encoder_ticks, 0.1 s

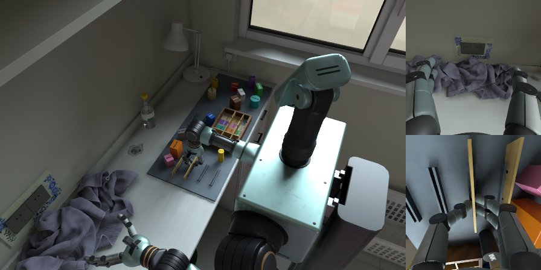R joints 7 8 88 8 -90 -1, 479 -290 37, 9 0 -100, 100 1 9, 2, tips 0 -10 146, 12 9 148, -12 10 147. L joints -29 6 138 -3 -30 98, 481 247 316, 98 0 -19, 0 -100 0, 126, tips 0 75 145, 12 -74 147, -12 -74 147. Torso joints 810. Base. Camera 42 474 1210, 30 -60 -74, -90 -44 -1
2131,2144,3053,2144,1019,2040,2,0,-10,146,12,9,148,-12,10,147,1722,2113,3619,2013,1701,3165,126,0,75,145,12,-74,147,-12,-74,147,810,0,0,2048

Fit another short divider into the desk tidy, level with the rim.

2132,2148,3090,2148,983,2045,0,0,-8,145,12,6,147,-12,9,147,1721,2113,3619,2013,1701,3165,126,0,75,145,12,-74,147,-12,-74,147,810,0,0,2048
